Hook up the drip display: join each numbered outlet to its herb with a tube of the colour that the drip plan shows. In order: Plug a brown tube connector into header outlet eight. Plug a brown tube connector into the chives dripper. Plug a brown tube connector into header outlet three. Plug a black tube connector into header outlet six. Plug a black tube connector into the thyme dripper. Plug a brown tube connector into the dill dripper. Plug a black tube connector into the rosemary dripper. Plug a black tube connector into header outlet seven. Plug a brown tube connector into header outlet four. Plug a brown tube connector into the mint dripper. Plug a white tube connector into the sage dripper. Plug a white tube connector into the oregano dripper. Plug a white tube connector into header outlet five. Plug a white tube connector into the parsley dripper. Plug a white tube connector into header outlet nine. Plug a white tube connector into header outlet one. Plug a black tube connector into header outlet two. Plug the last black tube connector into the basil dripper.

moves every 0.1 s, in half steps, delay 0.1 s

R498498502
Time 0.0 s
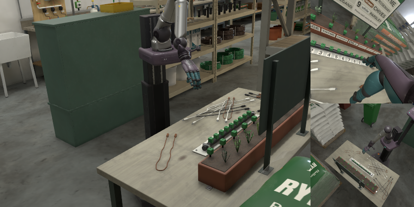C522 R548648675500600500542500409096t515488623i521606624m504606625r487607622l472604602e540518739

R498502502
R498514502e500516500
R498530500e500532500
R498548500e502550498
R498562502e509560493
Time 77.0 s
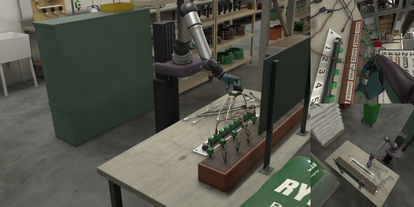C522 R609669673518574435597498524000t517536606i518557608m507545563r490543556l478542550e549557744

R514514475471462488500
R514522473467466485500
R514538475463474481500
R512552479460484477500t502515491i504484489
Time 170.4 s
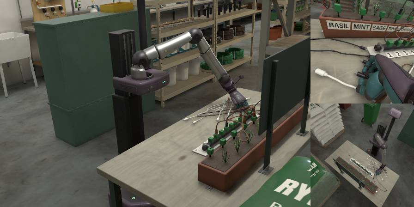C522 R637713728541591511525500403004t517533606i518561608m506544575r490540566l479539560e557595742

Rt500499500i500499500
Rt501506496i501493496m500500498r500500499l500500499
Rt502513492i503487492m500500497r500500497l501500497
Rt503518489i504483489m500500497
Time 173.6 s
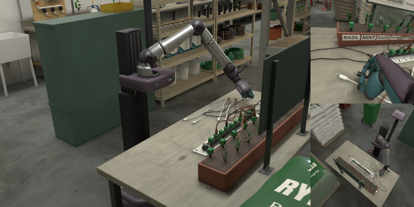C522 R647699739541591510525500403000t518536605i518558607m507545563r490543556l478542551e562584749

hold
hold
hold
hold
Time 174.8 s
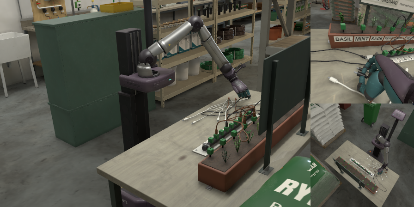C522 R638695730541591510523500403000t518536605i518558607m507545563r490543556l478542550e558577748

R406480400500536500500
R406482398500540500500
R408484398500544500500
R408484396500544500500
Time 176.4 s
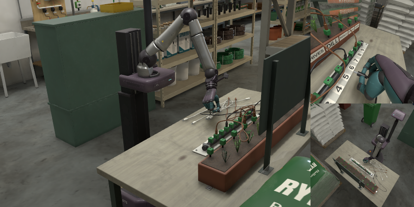C522 R578689664533591473436500423000t518536605i518558608m507545563r490543556l478542550e547564725

R404502400500544500500
R404502400500544500500e493514435
R406502400500542500500
R408504400500538500500
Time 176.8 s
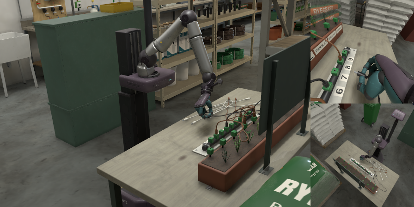C522 R561689645524591465417500444000t518536605i518558608m507545563r490543556l478542550e545566712

R413502407500532500500
R419502415500524500500
R432502428
R443502441498508500500
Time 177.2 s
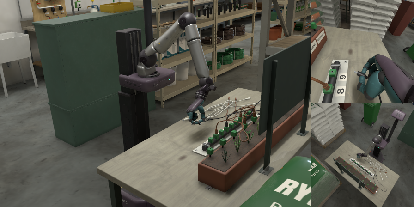C522 R548690631518591462409500458000t518536605i518558608m507545563r490543556l478542550e543568704

R463500463
Re500506494
R493498493
hold
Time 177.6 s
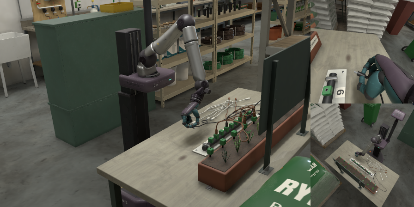C522 R541690624517590461408500461000t518536605i518558608m507545563r490543556l478542550e541569699

hold
hold
hold
hold
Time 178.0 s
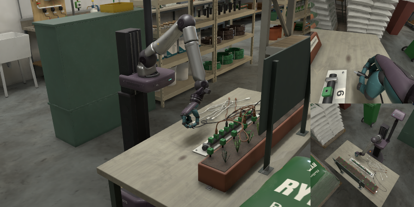C522 R541690624516590460408500461000t518536605i518558607m507545563r490543556l478542550e542569700

hold
hold
hold
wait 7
R479500482
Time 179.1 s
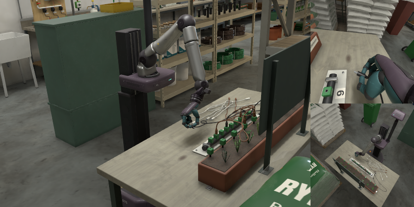C522 R541690624516590460408500461000t518536605i518558608m507545563r490543556l478542550e542569700

R457502460
R431504434502498500500
R415506417e476518448
R405506406500496500500e473522442
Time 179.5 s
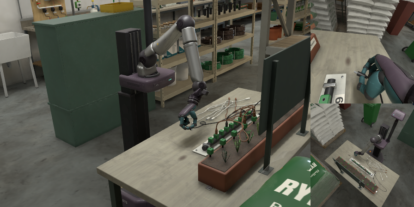C522 R536691619516591461408500461000t518536605i518558608m507545563r490543556l478542550e540570696

R402506402e469524439
R400504401500494500500e459524432
R400504399
R400500397500494500500
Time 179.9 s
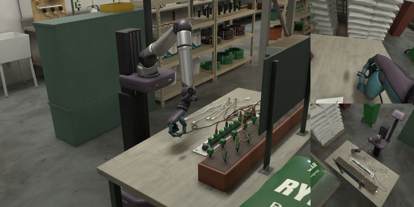C522 R521692603517591462409500459000t518536605i518558608m507545563r490543556l478542550e535574686

R402500398
R406496396498494500500
R408496396
R408492394500494500500e407530434
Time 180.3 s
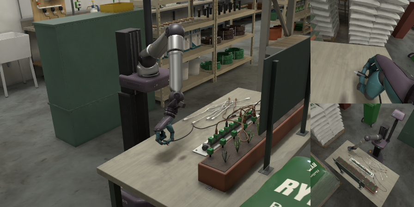C522 R505692586518591463410500456000t518536605i518558608m507545563r490543556l478542550e523577675

R410490394
R416490399500496500500
R425490408498496500500
R434492422
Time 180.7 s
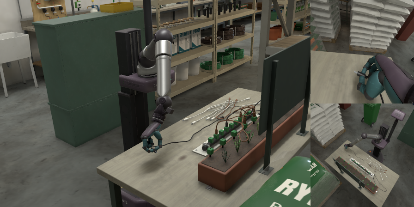C522 R491692569519591464411500454000t518536605i518558608m507545563r490543556l478542550e507582664

R447492437
R465494461
R482496480
hold
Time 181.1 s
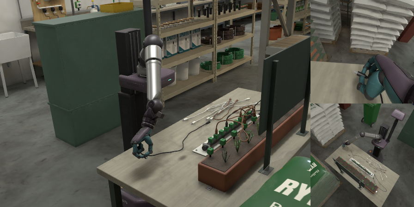C522 R481691558520591463412500453000t518536605i518558608m507545563r490543556l478542550e495587659

hold
hold
hold
hold
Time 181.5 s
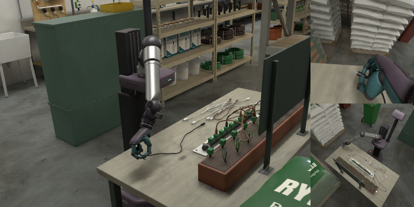C522 R481691557520591463412500453000t518536605i518557607m507545563r490543556l478542550e494588659

R502496504
R501496506
hold
hold
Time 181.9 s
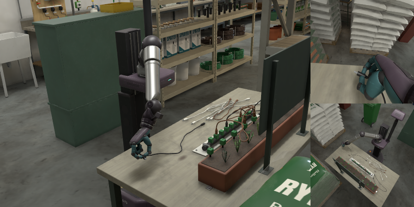C522 R481691557520591463412500453000t518536605i518557607m507545563r490543556l478542550e495587659

hold
B500499500
B500495500
B500486500
B500476500
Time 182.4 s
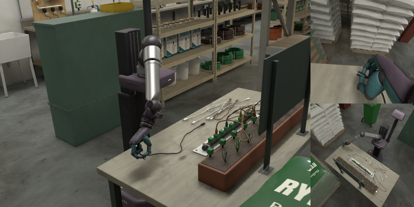C522 R480690556520591463412500453000t518536605i518557607m507545563r490543556l478542550e494587658

B499465500
B499457500
B499449500
R498500500 B500443500
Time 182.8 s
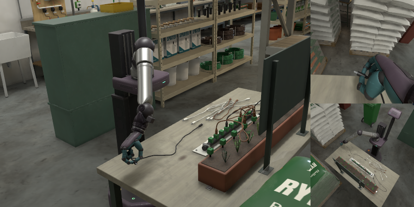C522 R470690545520591463412500453000t518536605i518558607m507545563r490543556l478542550e485587649

B500437500
B499434500
B499431500
B499431500
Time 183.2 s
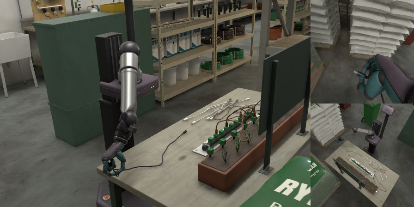C522 R450691522520591463412500453000t518536605i518558608m507545563r490543556l478542550e463587624

B499432501
B499435501
B500438500
B500443500
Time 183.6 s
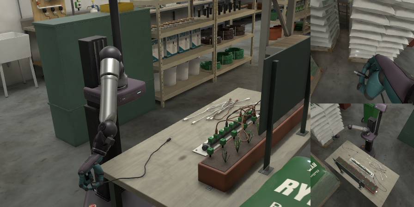C522 R433691503520591463412500453000t518536605i518558607m507545563r490543556l478542550e449587608

B499450500
B499459500
B500468500
B500477500
